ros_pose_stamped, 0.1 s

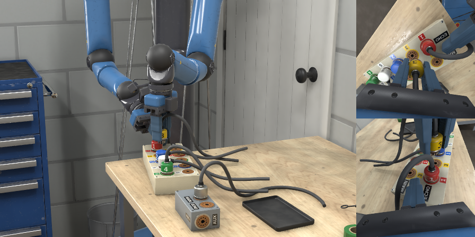R 430 174 70, 49 72 -50, 83 -56 1, 0. L 510 203 113, -1 0 -100, -97 25 1, 30. Camera 2011 809 608, -90 -33 -27, -35 94 0
right_pose: {position: {x: 0.4302, y: 0.1740, z: 0.0700}, orientation: {x: -0.764, y: -0.408, z: -0.443, w: 0.232}}
right_gripper: {position: 0.0000}
left_pose: {position: {x: 0.5102, y: 0.2028, z: 0.1129}, orientation: {x: 0.612, y: -0.790, z: -0.001, w: 0.003}}
left_gripper: {position: 0.0304}

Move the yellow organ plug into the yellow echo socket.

right_pose: {position: {x: 0.4261, y: 0.1709, z: 0.0434}, orientation: {x: -0.778, y: -0.416, z: -0.415, w: 0.222}}
right_gripper: {position: 0.0012}
left_pose: {position: {x: 0.5208, y: 0.2007, z: 0.0937}, orientation: {x: 0.567, y: -0.824, z: -0.001, w: 0.003}}
left_gripper: {position: 0.0154}
